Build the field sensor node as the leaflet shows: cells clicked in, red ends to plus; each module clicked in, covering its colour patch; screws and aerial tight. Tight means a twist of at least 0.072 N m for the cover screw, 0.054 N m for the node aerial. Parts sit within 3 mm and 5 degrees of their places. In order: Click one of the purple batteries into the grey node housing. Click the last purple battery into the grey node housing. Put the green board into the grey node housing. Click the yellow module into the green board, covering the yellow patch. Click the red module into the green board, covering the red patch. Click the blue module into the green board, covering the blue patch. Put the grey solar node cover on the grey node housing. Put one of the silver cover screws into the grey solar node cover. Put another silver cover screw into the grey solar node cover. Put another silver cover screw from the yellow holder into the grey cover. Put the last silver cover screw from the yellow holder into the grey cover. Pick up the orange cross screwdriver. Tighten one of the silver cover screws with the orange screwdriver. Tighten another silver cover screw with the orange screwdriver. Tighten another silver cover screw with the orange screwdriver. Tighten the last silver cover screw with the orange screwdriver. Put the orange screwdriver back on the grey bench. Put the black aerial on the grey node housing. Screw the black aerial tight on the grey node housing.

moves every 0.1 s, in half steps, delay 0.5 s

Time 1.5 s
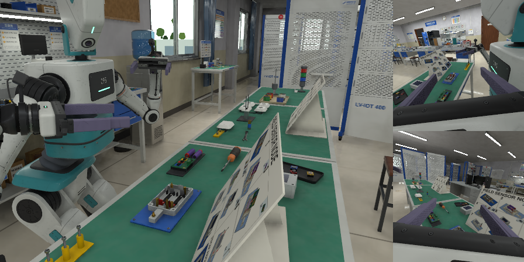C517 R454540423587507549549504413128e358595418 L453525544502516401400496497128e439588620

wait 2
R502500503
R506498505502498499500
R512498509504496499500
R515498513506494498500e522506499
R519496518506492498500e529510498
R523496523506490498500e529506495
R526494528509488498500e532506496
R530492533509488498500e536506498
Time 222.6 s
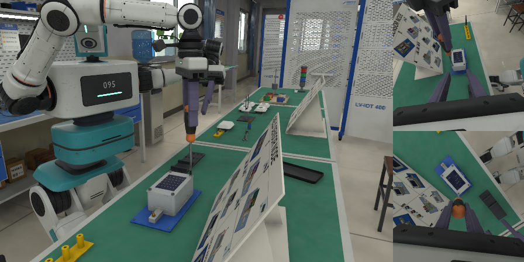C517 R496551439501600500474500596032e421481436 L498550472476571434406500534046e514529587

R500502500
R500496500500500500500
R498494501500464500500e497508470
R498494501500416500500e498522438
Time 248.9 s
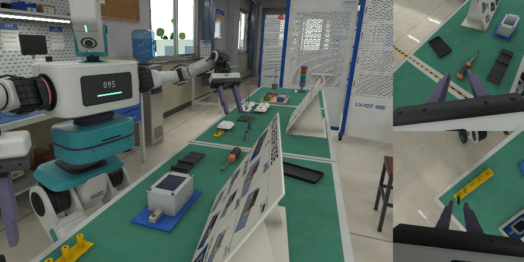C517 R423575346500600501593500536030e360523384 L539564532520577439405500468050e478538626

R502526496e500500500
R503528498 Le498492504
R503526500
R498528501
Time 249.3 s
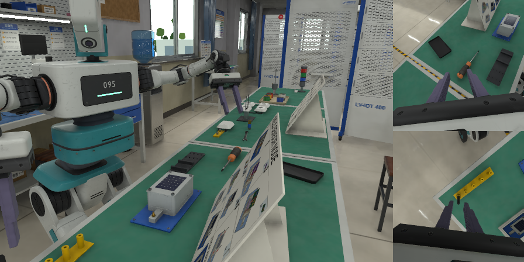C517 R423575346500600500593500536030e360523384 L539564532520577439405500468050e478538626

R500528500
R500528500
R500528500
R500528500
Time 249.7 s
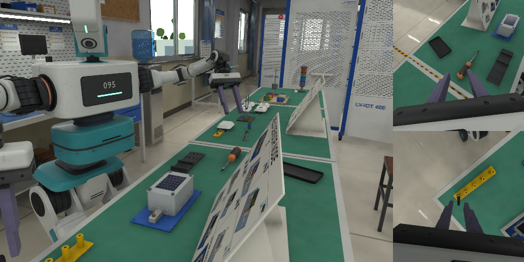C517 R423579345500600500593500536030e360524384 L539564532521577439405500468050e478538626

R500528500
R500528500
R500528500
R500526500
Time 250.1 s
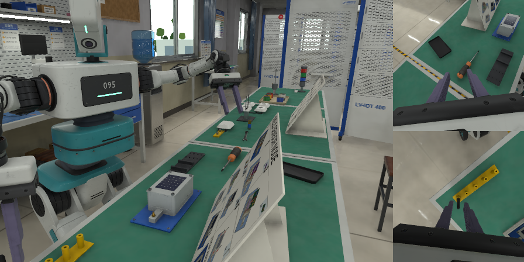C517 R423586346499600500593501536030e359526384 L539564532520577439405500468050e478537626

R498520501
R500510500
hold
hold
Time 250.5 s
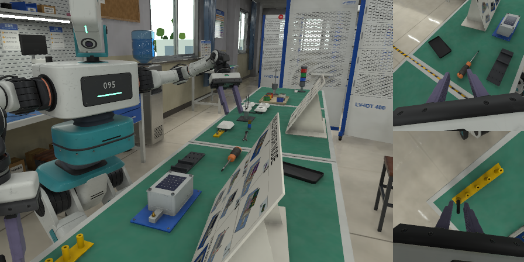C517 R423592346499600500593501536030e359528384 L539564532520577439405500468050e478537626

R500500500500500500470
hold
hold
hold
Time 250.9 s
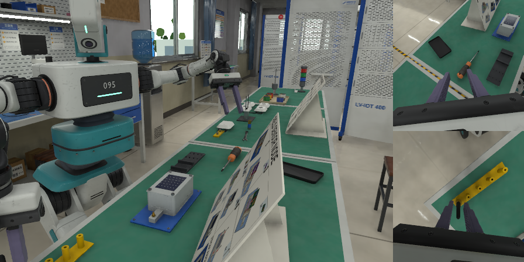C517 R423596346500600500593500536030e358529384 L538564532521577439405500468050e478537626

hold
hold
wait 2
R500480500
R501460502
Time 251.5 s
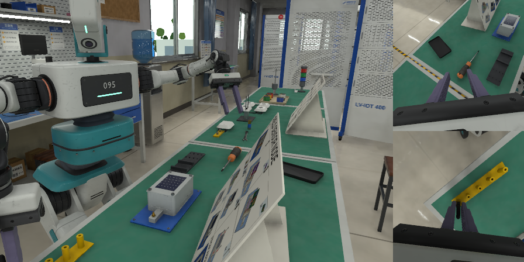C517 R423596346500600500593500536012e358529384 L539564532521577439405500468050e478537626

R509446508500492500500
R520440523500480500500
R539448548500468500500
R559462571501460502500e530476500
R569472581501456502500e540476500
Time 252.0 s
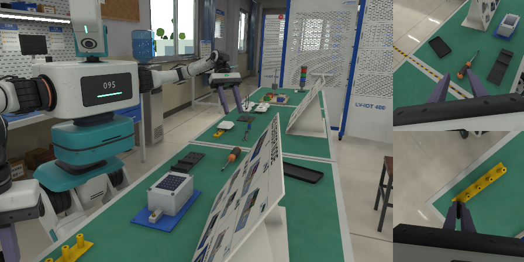C517 R423593346500600500593500536011e358529384 L539564532520577439405500468050e478537626

R571480584500454500500e543482500
R571488584502454499500
R573492585502454499500
R573496585502454499500
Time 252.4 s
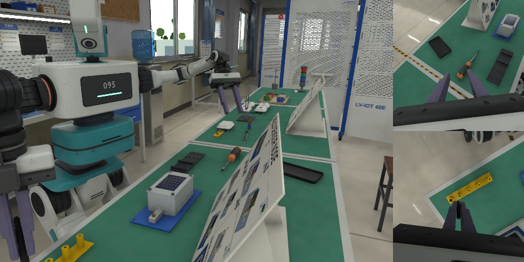C517 R430582353500600499585500553011e360525384 L538564532521577439405500468050e478537626

R571498584500454500500
R571504584500456500500e570488512
R571510584502456499500e569492515
R570518582502454499500e572500518
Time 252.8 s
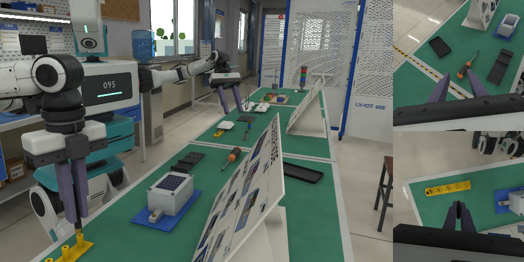C517 R445578372500600500561501579011e371521384 L538564532521577439405500468050e478537626

R564528574500458500500e569506521
R544536552500468500500
R522538526502480499500
R509524508
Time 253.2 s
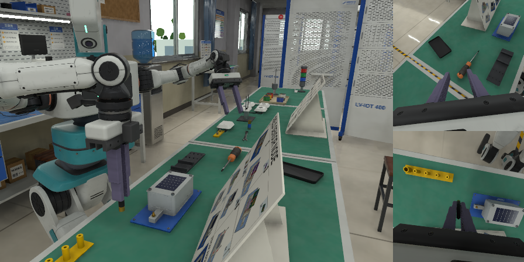C517 R462578391499600499530501595011e385519386 L539564532521577439405500468050e478537626

R501508502500498497500
hold
R500500500500500500500
hold
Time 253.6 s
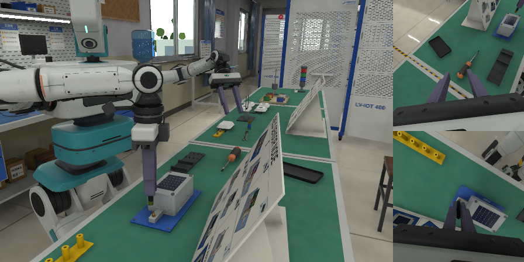C517 R473585405499600499502501600011e400520390 L539565532520577439405500468050e478537626

hold
R499504498500496500500
R499510498500494500500
R500514500500496500500
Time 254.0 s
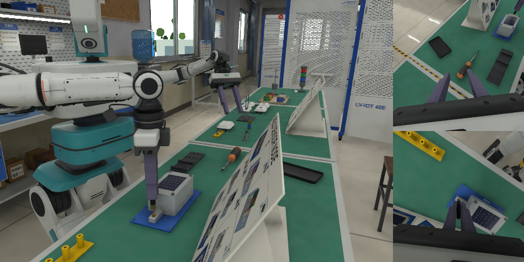C517 R474587405500600500500500600011e400521389 L538564532521577439405500468050e478537626

R500514500
R500514500
R500514500
hold
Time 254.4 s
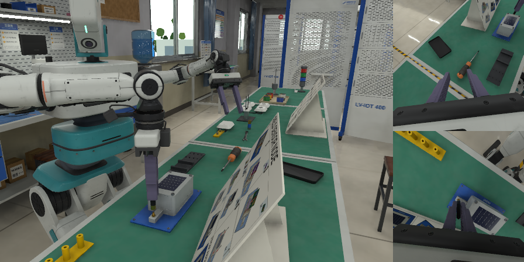C517 R474588405500600500498500600011e400522390 L539564532520577439405500468050e478537626

R500504500
hold
hold
R500504500500548500500
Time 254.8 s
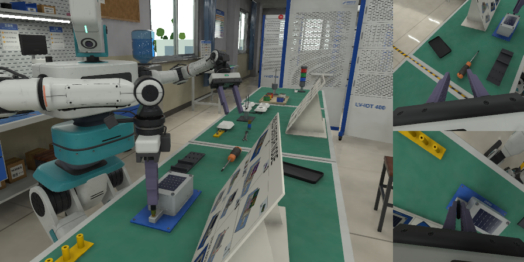C517 R474591405500600500496500600011e401523389 L539564532520577439405500468050e478537626

R500504500500598500500
R500504500500616500500e501492502
R500504500500618500500
R500504500500616500500
R501504502500616500500e500488503
R501504502500618500500
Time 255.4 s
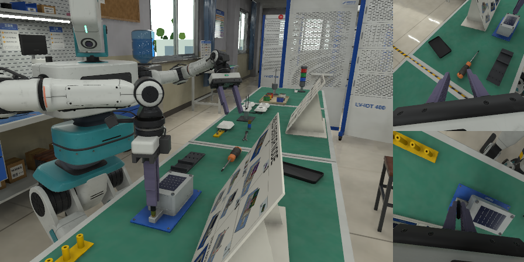C517 R474591405500600500522500598011e401523389 L538564532521577439405500468050e478537626

R501504502502618499500 L500500500
R501504502500618497500
R503504500500618500500e500488503
R503504500502618499500
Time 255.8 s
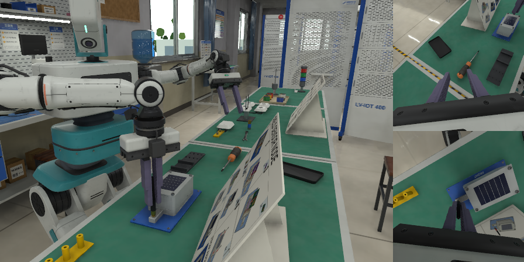C517 R474591405500600500590501545011e401522390 L538564532521577439405500468050e478537626

R503504500499618498500
R503504500499616498500
R503504500500616497500e498484504
R503504500500618497500
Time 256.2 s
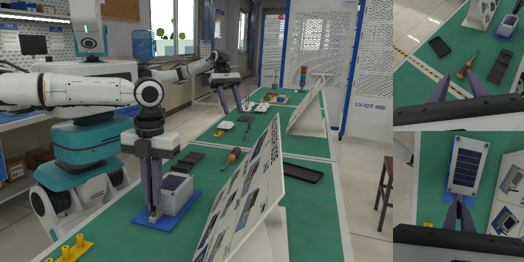C517 R474591405500600499590500457011e401520390 L538564532521577439405500468050e478537626

R503504500499618498500
R503504500500618500500
R504504499500618497500
R503504500499618498500
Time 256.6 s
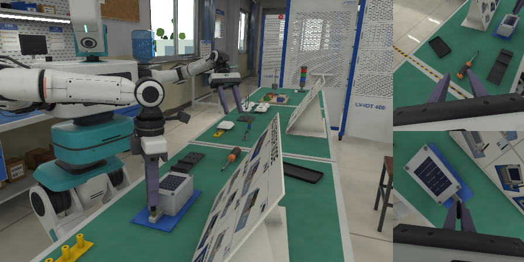C517 R474591405499600500524500403011e401517391 L538564532521577439405500468050e478537626

R503502498499618498500e502484506
R502502499500616500500
R502502499499616498500
R502502499499618498500e502480509
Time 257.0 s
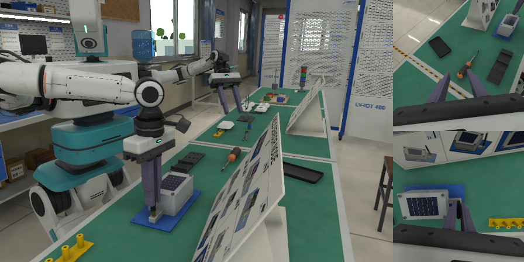C517 R474591405499600500438500421011e401514392 L538564532521577439405500468050e478537626

R502502499500618500500
R502502499500616500500
R502502499499608498500
R502502499499568498500
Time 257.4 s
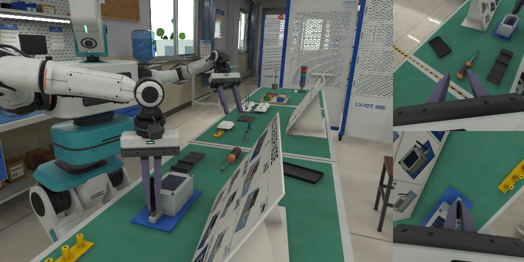C517 R474591405499600500400499498011e401511393 L538564532521577439405500468050e478537626

hold
hold
R502502499500500500500
hold
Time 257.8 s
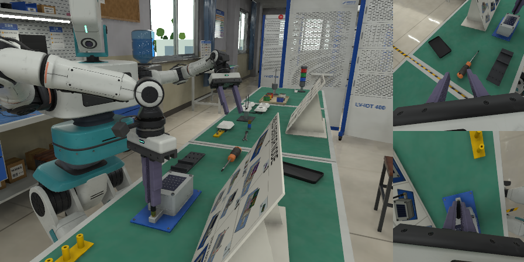C517 R474591405499600500436500577011e402508394 L538564532521577439405500468050e478537626

hold
R502502499500498500515
R502502499500498500507
hold
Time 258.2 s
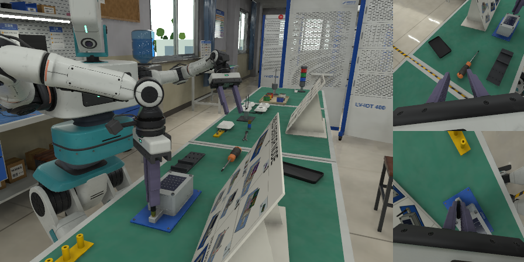C517 R474591405500600500453500588011e402506395 L538564532521577439405500468050e478537626

hold
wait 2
R498500501500492500500
R498500501500454500500
R500500500500412500500e496508495
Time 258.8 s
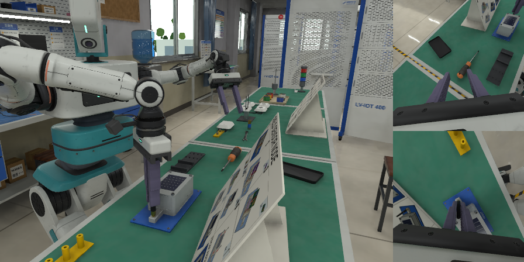C517 R474591405499600500453500588011e402506395 L538564532521577439405500468050e478537626

R502500499500394500500
R500500500500390500500
R499500498500390500500
R500500500500390500500
